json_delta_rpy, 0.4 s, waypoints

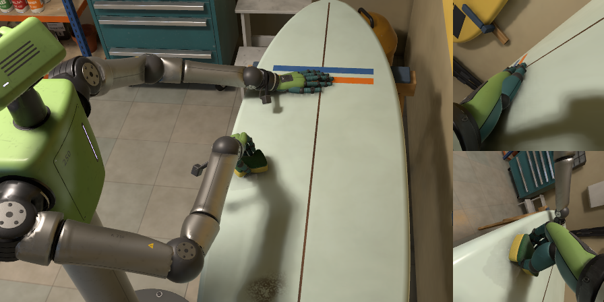R 455 241 910, 37 15 -92, -37 93 0, 34, tips 15 17 125, 21 66 126, 4 65 126, -13 65 122, -28 58 109. L 637 592 832, 44 11 -89, -86 -22 -46, 27, tips 49 -106 74, 26 -143 98, 4 -153 102, -18 -145 98, -39 -123 85. Camera 625 -769 2075, -14 66 -73, 99 10 -10

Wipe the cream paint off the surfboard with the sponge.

{"right": {"position": {"x": 1.2, "y": -1.2, "z": -3.0}, "rotation": {"roll": -0.3, "pitch": 0.1, "yaw": -0.1}, "grip": 0.20, "thumb": {"thumb_x": 0.1, "thumb_y": 10.8, "thumb_z": -1.2}, "index": {"index_x": -0.3, "index_y": -5.8, "index_z": -1.3}, "middle": {"middle_x": 0.2, "middle_y": -4.1, "middle_z": -1.6}, "ring": {"ring_x": 0.4, "ring_y": -3.0, "ring_z": -0.9}}, "left": {"position": {"x": -3.2, "y": -1.6, "z": -12.4}, "rotation": {"roll": -0.4, "pitch": 2.4, "yaw": 0.2}, "grip": 0.13, "thumb": {"thumb_x": 0.5, "thumb_y": 0.5, "thumb_z": 0.3}, "index": {"index_x": 0.0, "index_y": 3.0, "index_z": 1.5}, "middle": {"middle_x": 0.0, "middle_y": 6.0, "middle_z": 6.0}, "ring": {"ring_x": 0.0, "ring_y": 1.3, "ring_z": 2.1}, "little": {"little_x": 0.1, "little_y": 0.0, "little_z": 0.0}}}
